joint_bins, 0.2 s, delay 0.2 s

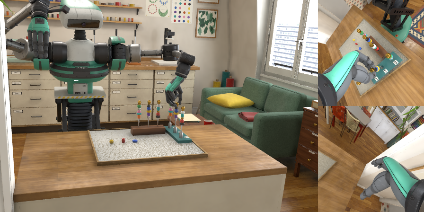R joints 110 41 -69 87 -107 95 -137, 575 -175 423, 0 0 -100, 100 0 0, 96, tips 15 -12 123, 21 106 124, 4 106 125, -13 107 122, -28 104 102. L joints 113 73 -107 85 112 -88 -87, 466 429 180, 6 34 -94, 12 93 34, 9, tips 16 -34 124, 23 -58 125, 6 -58 125, -10 -43 56, -22 -41 51. Torso joints 292. Base. Camera 1923 -144 563, -92 30 -25, 30 95 5

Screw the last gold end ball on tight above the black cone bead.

128 128 128 128 128 128 128 255 128 128 128 128 128 128 128 128 128 128 128 128 128 128 128 130 123 125 131 117 111 52 0 128 128 128 128 128 128 128 128 128 128 128 128 128 128 128 128 128 128 128
